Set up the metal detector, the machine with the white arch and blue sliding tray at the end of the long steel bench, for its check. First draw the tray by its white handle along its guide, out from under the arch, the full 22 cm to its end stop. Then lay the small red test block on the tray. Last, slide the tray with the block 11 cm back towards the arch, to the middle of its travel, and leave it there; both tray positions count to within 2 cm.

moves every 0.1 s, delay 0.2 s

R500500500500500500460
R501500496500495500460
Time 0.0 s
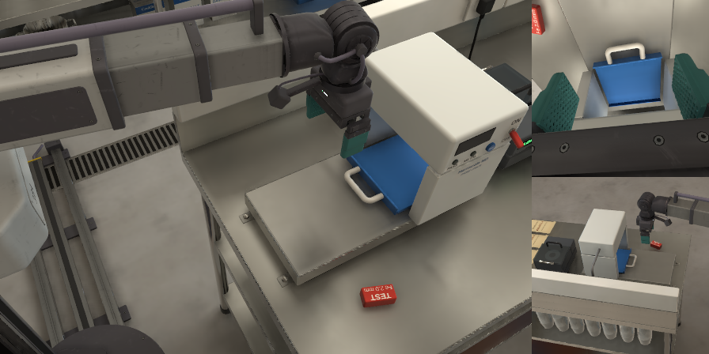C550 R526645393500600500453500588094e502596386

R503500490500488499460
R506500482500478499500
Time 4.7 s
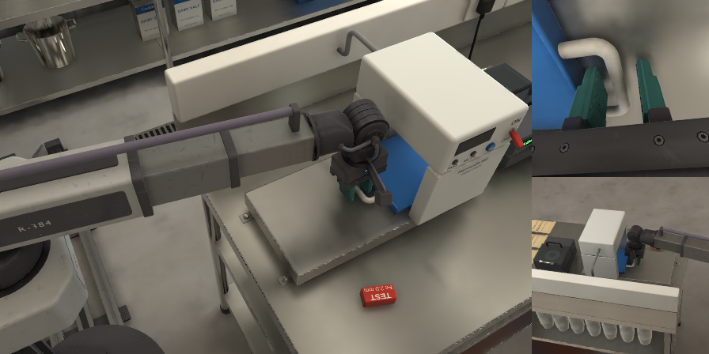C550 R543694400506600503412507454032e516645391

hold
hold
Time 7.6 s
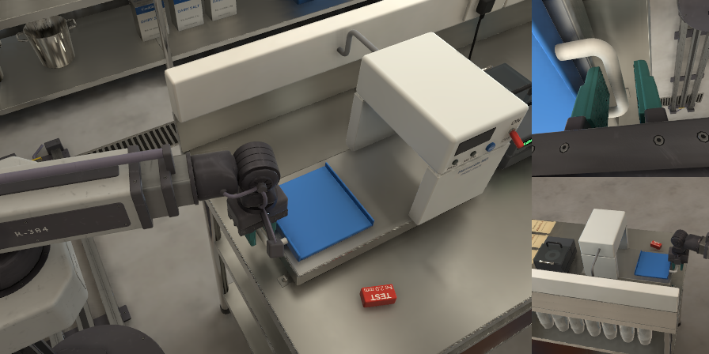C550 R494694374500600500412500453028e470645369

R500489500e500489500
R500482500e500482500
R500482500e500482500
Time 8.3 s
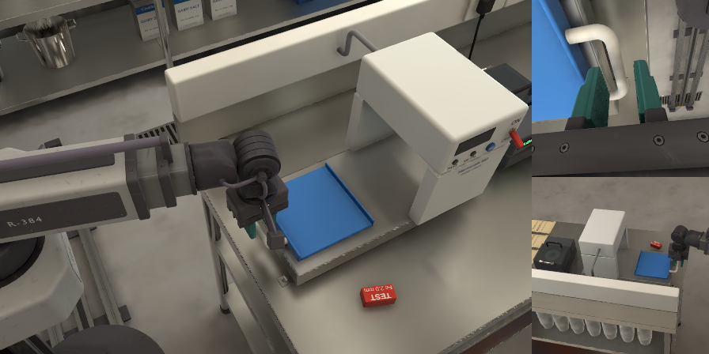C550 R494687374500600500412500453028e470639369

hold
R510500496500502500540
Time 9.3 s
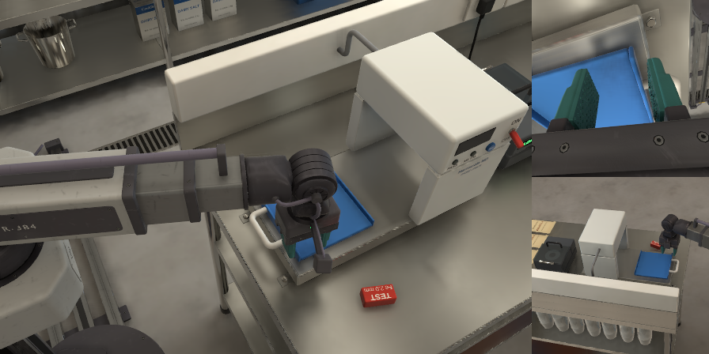C550 R517687363500600501406500467054e490639362

R548500478499509499500
R545500480500508500500
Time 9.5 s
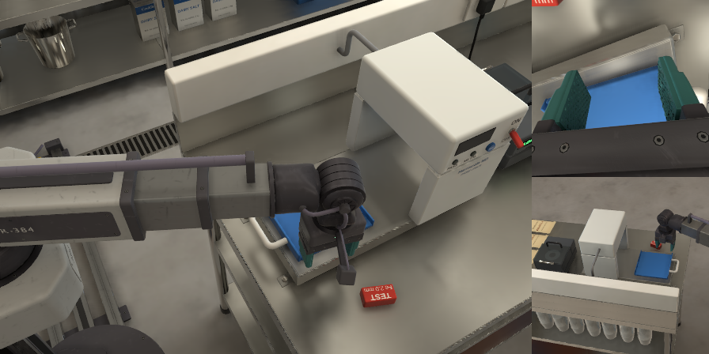C550 R527687359499600501404500473072e500639358

R542500481500508500500
R533500485500506500500
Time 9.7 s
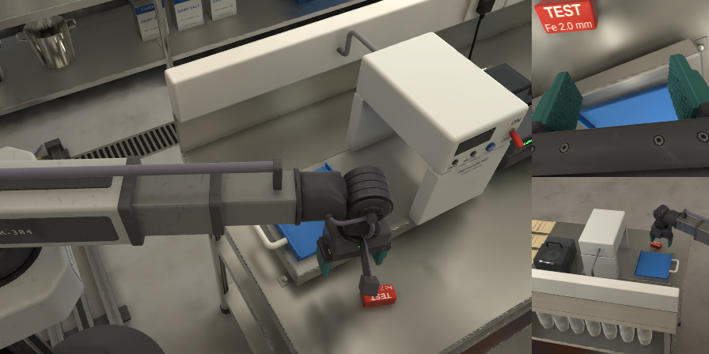C550 R536687354500600500402500479090e509639355

R523500489499504499500
R512500494
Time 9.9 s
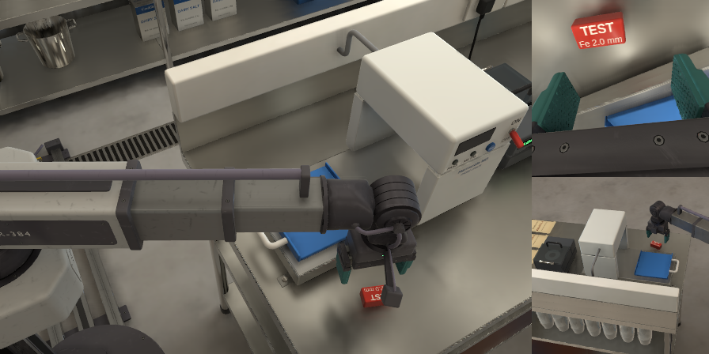C550 R545687350499600501401500484092e518639351

hold
R500500500500500500500
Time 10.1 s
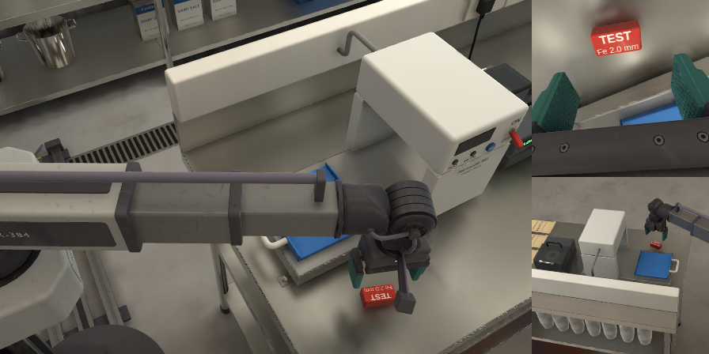C550 R549687348500600500401500487092e523639349

hold
hold
R500502501
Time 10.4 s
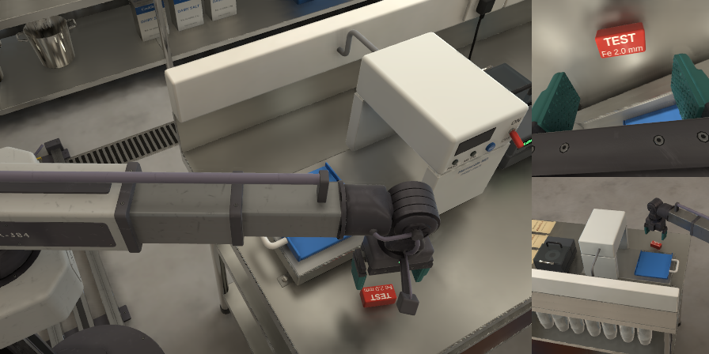C550 R549687348500600500401500487092e524639349

R500508501e500508500
R500517500e500516500
R500526500e500522499
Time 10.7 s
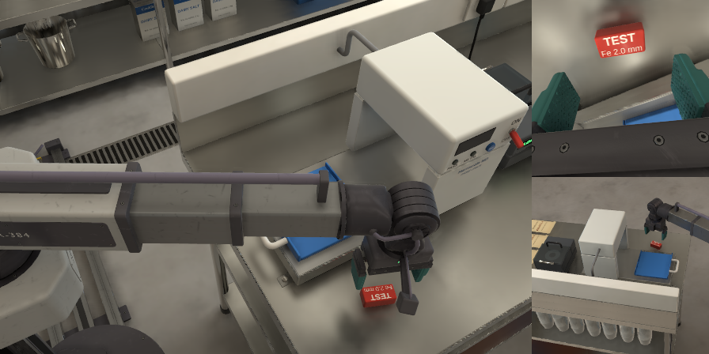C550 R549687348500600500401500487092e524639349

R500531500e500525500
R500530500e500524500
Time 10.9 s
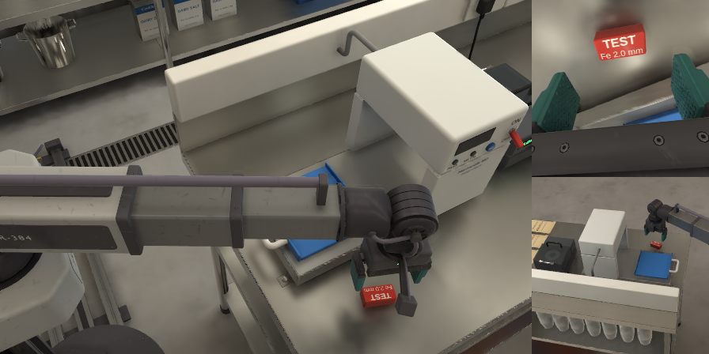C550 R549690348500600500401500487092e524641349

R500531500e500524500
R500530500e500524500
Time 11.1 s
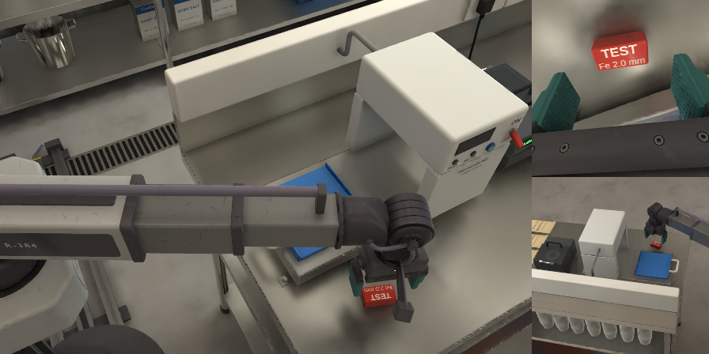C550 R549694348500600500401500487092e524647349

R500526500e500524500
R500518500e500518500
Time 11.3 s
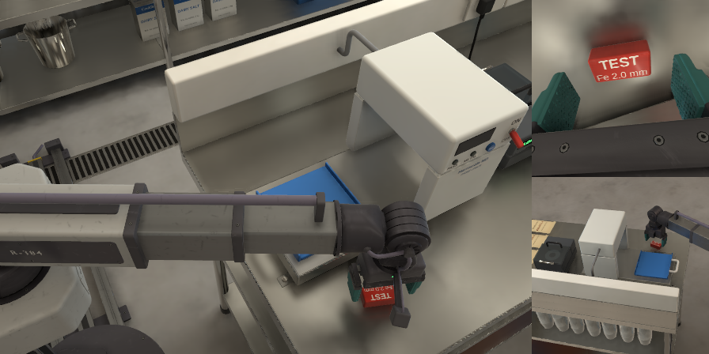C550 R549700348500600500401500487092e524652349

hold
hold
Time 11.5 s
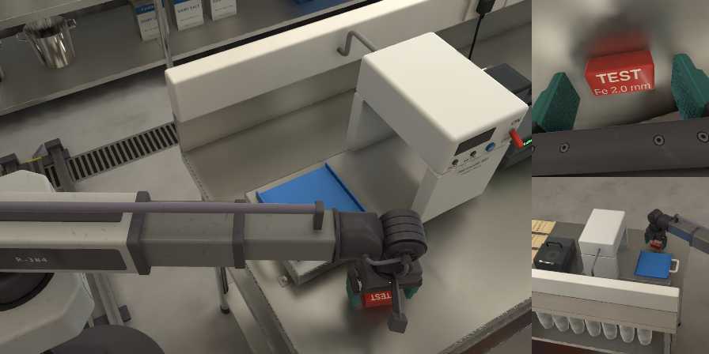C550 R549705348500600500401500487092e524657349

hold
R500500500500500500460
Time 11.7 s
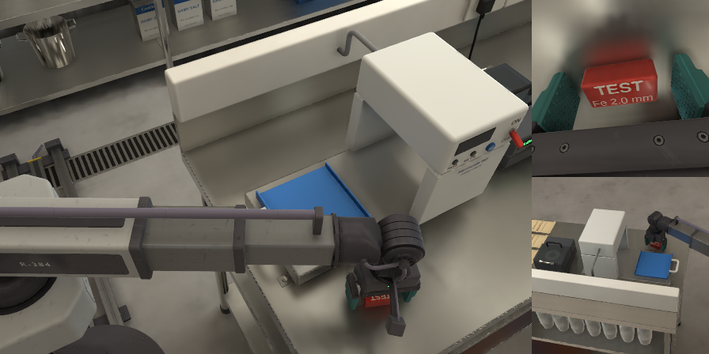C550 R549708348500600500401500487092e524659349

R500500500500500500460
R500500500500500500460
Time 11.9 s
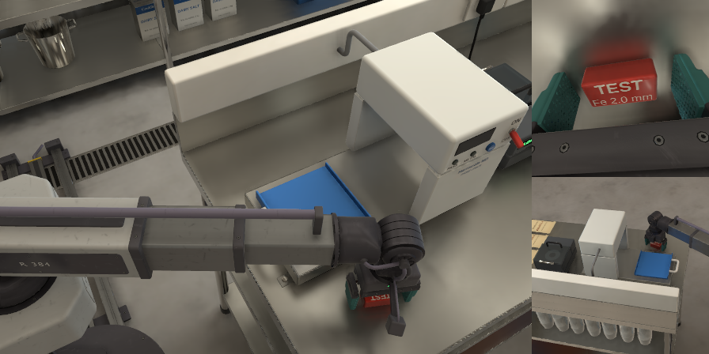C550 R549707348500600500401500487092e524659349

hold
R500500500500500500460
R500500500500500500460
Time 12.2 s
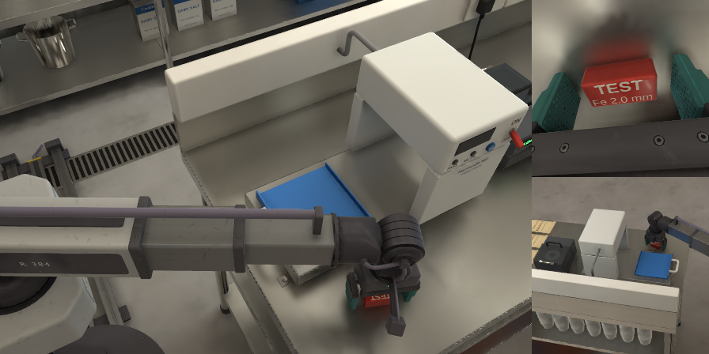C550 R549707348500600500401500487087e524659349

R500500500500500500460
R500500500500500500460
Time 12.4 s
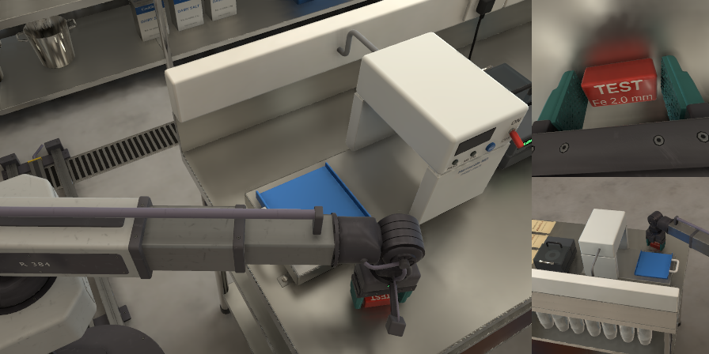C550 R549707348500600500401500487069e524659349

R500500500500500500490
R500500500500500500490
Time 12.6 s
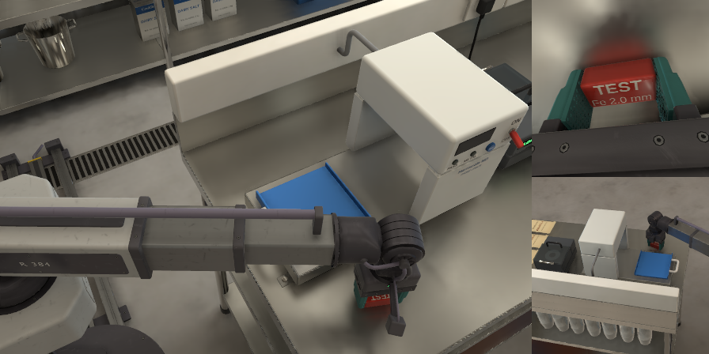C550 R549707348500600500401500487059e524659349

R500500500500500500490
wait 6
R500498500
R500492500e500492500
R500484500e500484500
R500475500e500479500
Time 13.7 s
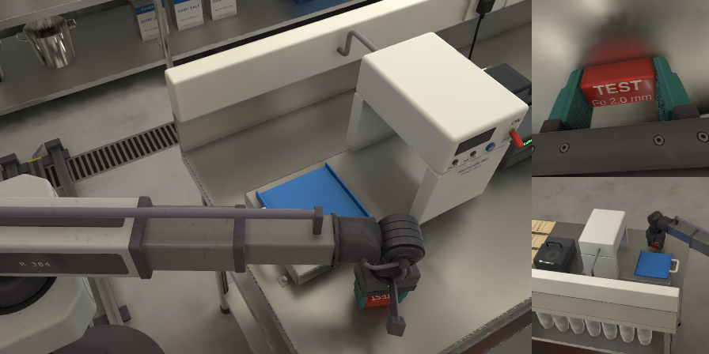C550 R549707348500600500401500487059e524659349

R500470500e500476500
R500469500e500476500
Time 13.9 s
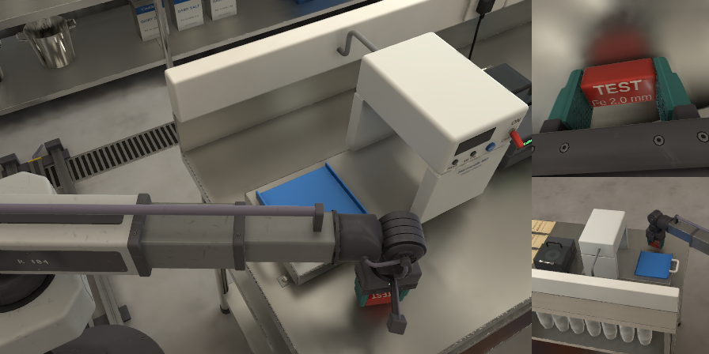C550 R549705348500600500401500487059e524656349

R500470500e500476500
R500470500e500476500
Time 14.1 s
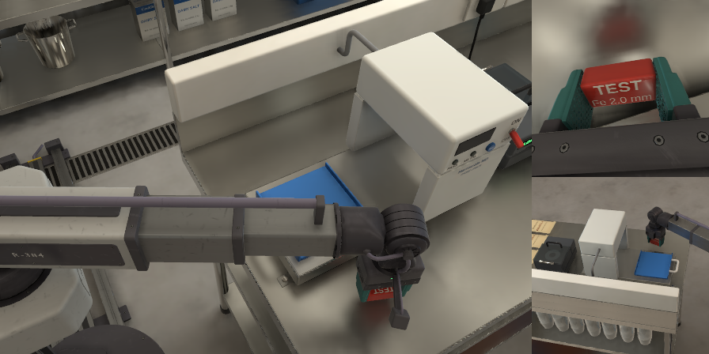C550 R549700348500600500401500487059e524651349

R500473500e500476500
R500479500e500479500
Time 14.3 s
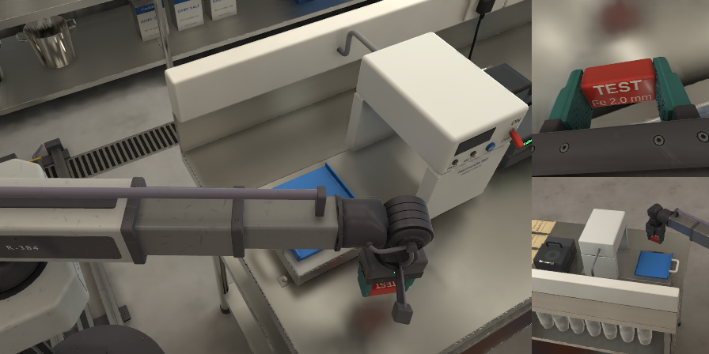C550 R549694348500600500401500487059e524646349

hold
hold
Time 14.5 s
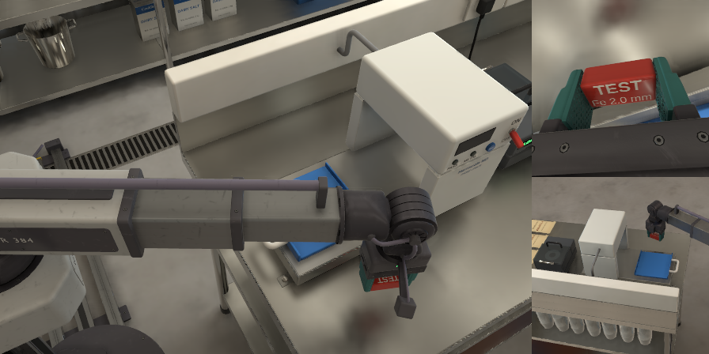C550 R549689348500600500401500487059e524641349

hold
hold
